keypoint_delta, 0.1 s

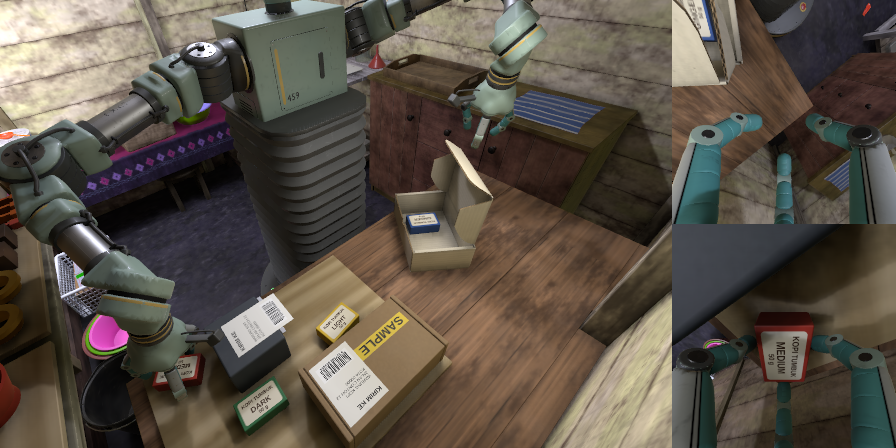R -345 584 243, -21 98 -3, -37 -10 -92, 70, tips 0 -43 146, 37 21 146, -37 22 147. L 337 400 739, 4 95 31, -55 -24 80, 57, tips 0 37 147, 31 -18 146, -32 -18 146. Base. Camera 1435, -4 68 73, 100 6 0

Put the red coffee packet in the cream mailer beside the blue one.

R500504500499499495502500504t500502500i499500500m502499499 L500500500497499503502501496t500501499i500500500m500500501 B500500500
